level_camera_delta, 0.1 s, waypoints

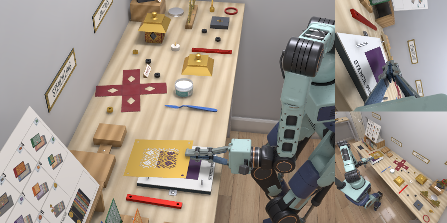R 46 1096 1148, -98 8 17, -7 -100 2, 0. Base. Camera 1157, -2 63 78, 100 3 0

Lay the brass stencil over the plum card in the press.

R558501503500501500500 B500500500
